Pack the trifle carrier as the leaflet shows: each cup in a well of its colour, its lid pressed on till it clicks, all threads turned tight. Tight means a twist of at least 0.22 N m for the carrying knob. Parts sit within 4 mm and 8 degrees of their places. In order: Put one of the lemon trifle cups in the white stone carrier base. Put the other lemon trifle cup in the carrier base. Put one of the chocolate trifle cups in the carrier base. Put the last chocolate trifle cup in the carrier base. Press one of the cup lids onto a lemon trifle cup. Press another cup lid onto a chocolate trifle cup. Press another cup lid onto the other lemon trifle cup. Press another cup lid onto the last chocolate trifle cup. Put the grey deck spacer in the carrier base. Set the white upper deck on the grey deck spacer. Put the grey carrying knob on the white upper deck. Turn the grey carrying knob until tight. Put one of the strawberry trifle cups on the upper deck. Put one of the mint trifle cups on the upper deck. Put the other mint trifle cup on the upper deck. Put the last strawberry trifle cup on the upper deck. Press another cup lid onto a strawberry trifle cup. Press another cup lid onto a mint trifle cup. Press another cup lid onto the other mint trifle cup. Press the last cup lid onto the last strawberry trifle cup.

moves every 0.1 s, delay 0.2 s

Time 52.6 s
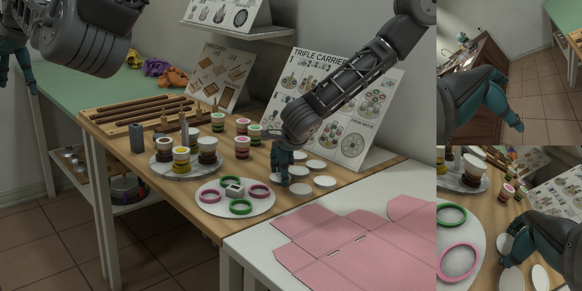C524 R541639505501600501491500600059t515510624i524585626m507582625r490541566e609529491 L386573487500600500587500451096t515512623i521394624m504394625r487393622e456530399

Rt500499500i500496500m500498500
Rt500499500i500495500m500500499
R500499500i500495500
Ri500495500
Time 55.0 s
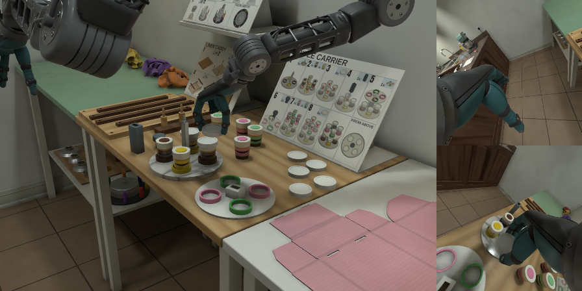C524 R490607513501600501412501547050t515512624i524577625m506578625r490543556e595533527 L386573487500600500587500451096t515512623i521394624m504394625r487393622e456530399

R467500506500485501500
R476500504500490501500
R488504502499494500500
R495507500
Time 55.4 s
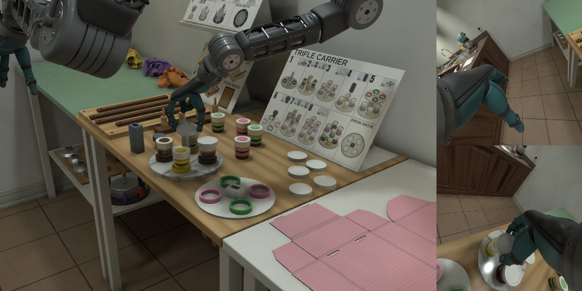C524 R476607516501600501404501528050t515512624i524577625m506578625r490543556e584534534 L386573487500600500587500451096t515512623i521394624m504394625r487393622e456530399

R500508499
R501506499
hold
hold
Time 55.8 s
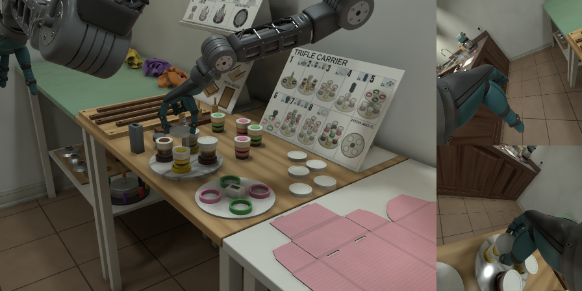C524 R475610516501600500403501525050t515512624i524577625m506578625r490543556e582534534 L386573487500600500587500451096t515512623i521394624m504394625r487393622e456530399

hold
R500509500
R500519500
R500524499
